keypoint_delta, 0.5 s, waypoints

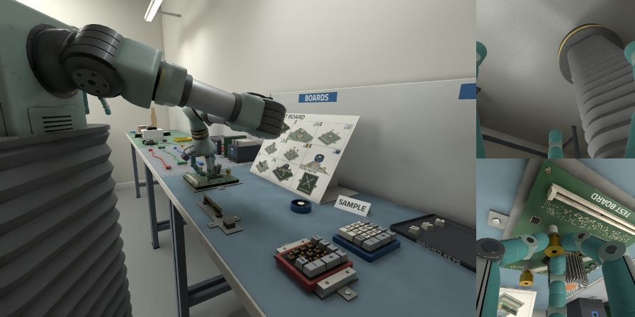R -120 249 851, 8 96 28, -47 -21 86, 16, tips 0 -17 144, 12 7 146, -13 11 147. L -554 17 861, 0 100 0, 100 0 -1, 142, tips 0 82 147, 71 -41 147, -71 -41 147. Base. Camera 300, 0 22 97, 100 1 0

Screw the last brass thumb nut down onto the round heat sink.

R502498499522492522477508479t500501500i501500499m499501499 L501500500 B500500500
